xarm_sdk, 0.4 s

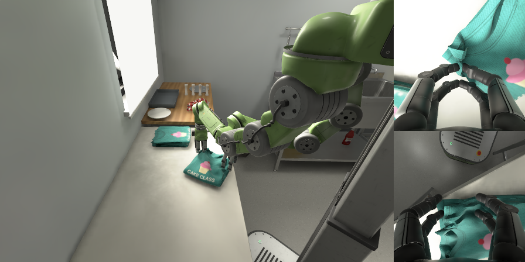R 391 -41 21, -2 8 -100, -28 96 8, 63, tips 18 -40 146, 18 39 147, -18 40 147, -18 -40 147. L 565 3 43, 0 0 -100, -80 60 0, 0, tips 18 9 144, 18 -7 142, -18 -5 142, -18 5 142. Base. Camera -17 640 711, 59 -61 -53, -72 -70 1
right.set_servo_cartesian([391.1, -40.8, 21.5, 175.1, 0.4, -163.8])
right.set_gripper_position(425)
right.move_thumb(18.3, -39.8, 146.4)
right.move_index(18.4, 39.3, 146.7)
right.move_middle(-18.4, 39.5, 146.7)
right.move_ring(-18.4, -39.7, 146.6)
left.set_servo_cartesian([565.3, 2.8, 42.7, 179.7, 0.1, -126.8])
left.set_gripper_position(0)
left.move_thumb(18.3, 8.7, 144.0)
left.move_index(18.4, -6.6, 142.1)
left.move_middle(-18.4, -4.5, 142.3)
left.move_ring(-18.4, 4.9, 142.3)
base.move(0.0, 0.0, 0.0)

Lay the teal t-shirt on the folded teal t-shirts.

right.set_servo_cartesian([390.6, -41.2, 20.0, 175.0, 0.1, -163.8])
right.set_gripper_position(428)
right.move_thumb(18.3, -39.9, 146.4)
right.move_index(18.4, 39.6, 146.7)
right.move_middle(-18.4, 39.6, 146.9)
right.move_ring(-18.4, -41.5, 146.8)
left.set_servo_cartesian([558.7, -1.8, 29.4, 179.8, 0.1, -126.8])
left.move_thumb(18.3, -14.3, 131.0)
left.move_index(18.4, 22.4, 124.1)
left.move_middle(-18.4, 23.5, 123.3)
left.move_ring(-18.4, -23.1, 123.3)
